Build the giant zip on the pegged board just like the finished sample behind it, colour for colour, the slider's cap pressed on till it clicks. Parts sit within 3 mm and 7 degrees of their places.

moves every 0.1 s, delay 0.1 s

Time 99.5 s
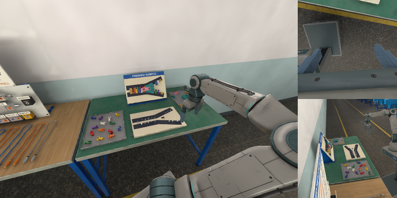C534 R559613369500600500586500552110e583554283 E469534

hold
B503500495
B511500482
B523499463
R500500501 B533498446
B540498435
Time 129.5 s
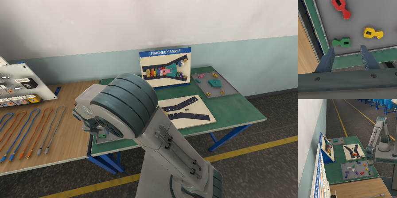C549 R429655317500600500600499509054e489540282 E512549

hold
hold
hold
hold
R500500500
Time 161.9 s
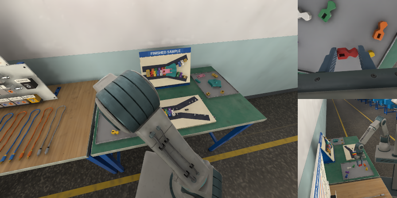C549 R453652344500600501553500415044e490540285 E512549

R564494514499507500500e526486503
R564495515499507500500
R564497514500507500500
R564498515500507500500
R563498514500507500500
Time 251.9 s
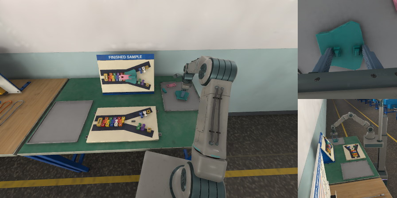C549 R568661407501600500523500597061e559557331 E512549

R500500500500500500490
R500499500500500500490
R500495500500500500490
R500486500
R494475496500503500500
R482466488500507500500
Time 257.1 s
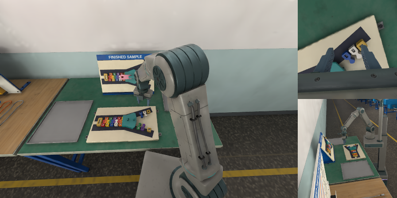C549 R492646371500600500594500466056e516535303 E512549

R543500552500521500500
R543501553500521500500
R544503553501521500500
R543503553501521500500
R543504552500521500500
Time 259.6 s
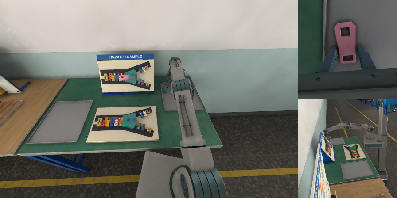C549 R547666437500600500530500404043e540594350 E512549

hold
R500500500500500500460
R500500500500500500460
R500499500500500500490
R500500500500500500490
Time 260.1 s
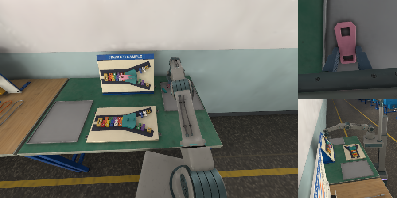C549 R547666437500600500530500404034e540594350 E512549

R500496500500500500490
R500488500
R497477496500496500500
R488467484500487500500
R477464471500477500500
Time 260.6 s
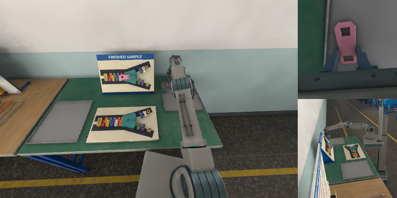C549 R546660436500600500533500406034e540591349 E512549

R467470458500467499500
R463481451500461499500e473437463
R460488448499458500500
R460491448499458500500
R459493449499458500500
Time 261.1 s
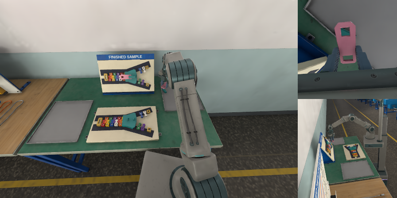C549 R528648414500600501583500444034e528559333 E512549

R459494450500459499500
R458495451500459499500
R457496451499458500500
R457497452499458500500
R456498453499459500500
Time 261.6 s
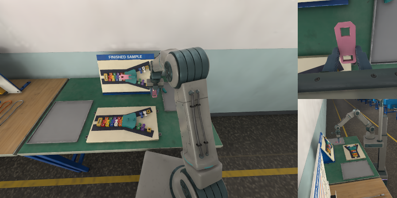C549 R507645388500600501599499515034e524541316 E512549

R456498454499459500500
R455499454499458500500
R455500455500458500500
R454500455500459500500
R453501456499459500500
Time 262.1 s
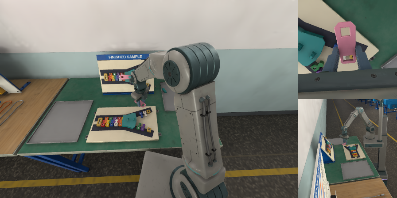C549 R484645364501600501562499578034e522534304 E512549

R454502457499459500500
R455505458499460500500
R462508464500467500500
R475512477500479500500
R489513490500490500500
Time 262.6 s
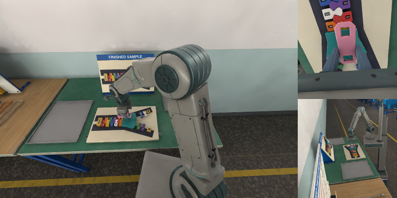C549 R462648344501600500500500600034e516533300 E512549

R497508498
hold
hold
R500504500500500501500
R500508500
R500511500
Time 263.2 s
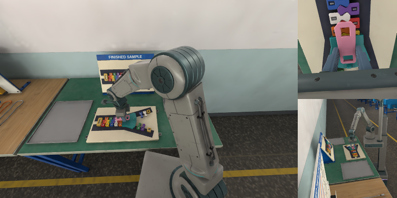C549 R461651342500600500495500600034e514535301 E512549

R500510500
R500510500
R500509500
hold
hold
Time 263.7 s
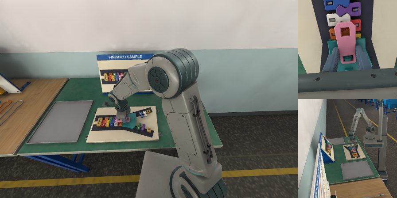C549 R460656342500600500495500600034e512537304 E512549

hold
R500500500500500500531
hold
hold
hold
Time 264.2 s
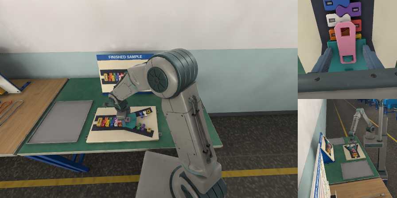C549 R460657342500600500495500600065e512537304 E512549

R500495500
R500487500
R509480507500499500500
R525478521500497500500
R541481534500496500500
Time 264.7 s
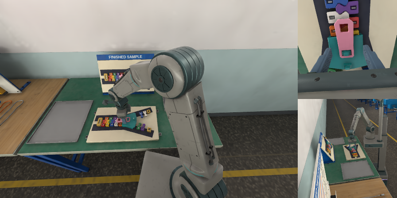C549 R463651344500600500494500600065e515535302 E512549

R548487542500495500500
R550493544500494500500
R550496546500494500500e520504515
R550498547500495500500
R548499547500495500500
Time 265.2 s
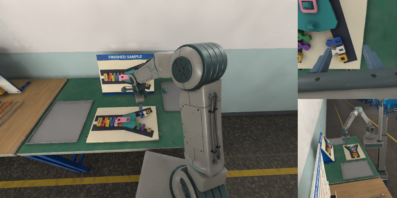C549 R487646366500600500485500599065e527535307 E512549

R548501548500494500500
R547502550500494500500
R545503551501494500500
R543504551501494500500
R543506552501494500500
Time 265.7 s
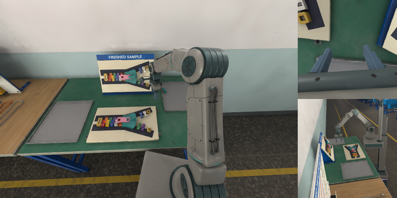C549 R511647392500600500474500597065e538542319 E512549

R543509553500495500500
R540513551500495500500
R536519548501495500500
R527522536501496500500
R515523519
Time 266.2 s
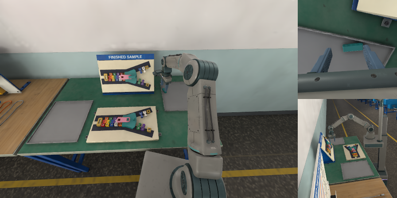C549 R531654417500600500465500594065e547560335 E512549

R503517506
R499508501
hold
hold
hold
R500508499
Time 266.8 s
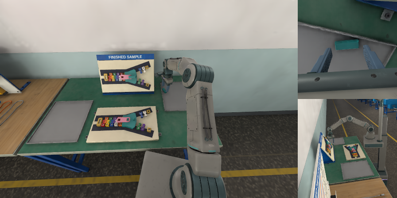C549 R533659420500600500464500593065e548567340 E512549

R500515499
R500517500
R500513500
R500508500
hold
